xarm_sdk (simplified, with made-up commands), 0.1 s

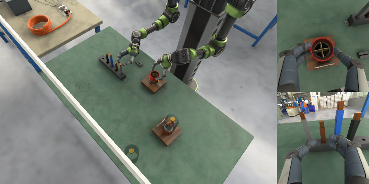R 566 -180 81, 98 3 -21, 4 -100 1, 31, tips 0 -25 145, 12 24 147, -12 24 146. L 487 69 105, 57 -14 -81, -25 -97 -1, 51, tips 0 33 144, 12 -36 146, -12 -35 146. Base. Camera 1062 469 1039, -37 -35 -86, -72 69 3
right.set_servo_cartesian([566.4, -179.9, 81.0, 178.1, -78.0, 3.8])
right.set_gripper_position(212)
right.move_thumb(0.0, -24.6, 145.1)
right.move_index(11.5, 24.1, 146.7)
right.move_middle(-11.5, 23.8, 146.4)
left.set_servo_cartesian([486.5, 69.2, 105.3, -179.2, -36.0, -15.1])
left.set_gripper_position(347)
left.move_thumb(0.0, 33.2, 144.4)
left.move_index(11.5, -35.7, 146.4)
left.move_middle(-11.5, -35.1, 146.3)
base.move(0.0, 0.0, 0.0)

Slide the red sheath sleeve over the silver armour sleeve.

right.set_servo_cartesian([566.1, -179.9, 81.3, 178.1, -78.1, 3.9])
right.set_gripper_position(210)
right.move_index(11.5, 24.1, 146.6)
right.move_middle(-11.5, 23.7, 146.3)
left.set_servo_cartesian([486.3, 69.1, 101.8, -179.2, -36.0, -15.1])
left.set_gripper_position(247)
left.move_thumb(0.0, 10.6, 138.3)
left.move_index(11.5, -15.7, 142.4)
left.move_middle(-11.5, -15.1, 142.2)
base.move(0.0, 0.1, 0.0)
